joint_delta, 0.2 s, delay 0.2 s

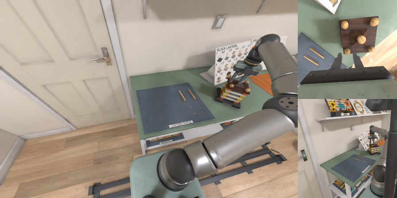R joints 89 57 81 60 -57 99 12, 376 -520 185, 0 0 -100, -66 -75 0, 34. Torso joints 380. Base. Camera 9 132 588, 64 -15 -75, -22 -98 0

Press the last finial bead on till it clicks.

R573400541560586535516546 B500500500
